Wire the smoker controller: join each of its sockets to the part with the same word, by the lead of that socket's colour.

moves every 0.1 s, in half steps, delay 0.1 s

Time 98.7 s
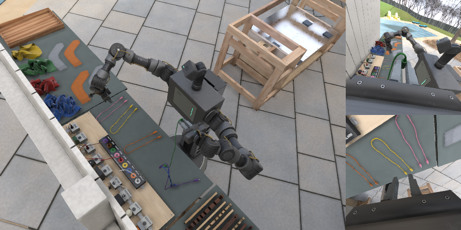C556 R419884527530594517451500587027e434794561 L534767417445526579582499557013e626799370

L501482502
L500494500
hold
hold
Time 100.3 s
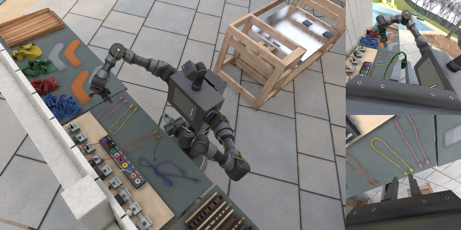C556 R419884527530594517451500587027e434795561 L515798441458538583585483551013e609798367

L463634511496502456500
L448634505499482472500
L430632504500468485500e454532494
L418624507497462493500
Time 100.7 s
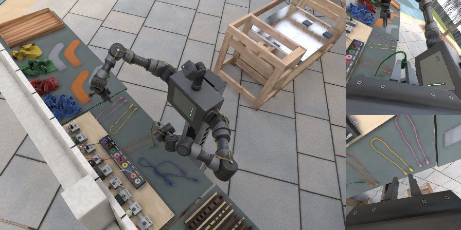C556 R419884527530594517451500587027e434795561 L506824443468549581576461553013e595800367

L404614510494458501500
L393608513491456504500
L385604512487452510500
L385598510484450513500e405528521
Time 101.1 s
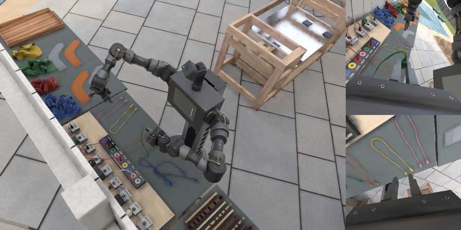C556 R419884527530594517451500587027e434795561 L487847445448552568558463573013e582806367

L388592507481448517500
L388590507477446518500
L389588506476444519500
L391586505477444518500
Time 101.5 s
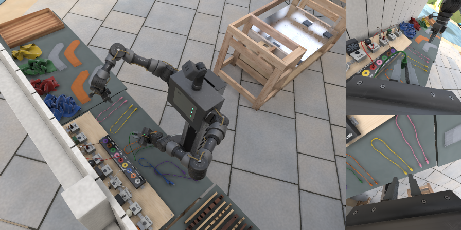C556 R419884527529594517451500587027e434794561 L465866447425553539533479592013e561813373

L392586503478444520500e373560585
L398590500480442519500
L406594499484440513500
L415600499490438507500
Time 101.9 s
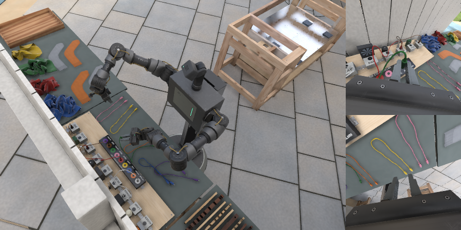C556 R419884527530594517451500587027e434794561 L445884448411547501498495600013e537825388

L428610498492438501500
L441618495496444500500
L460612493496460500500
L475592493498478501500
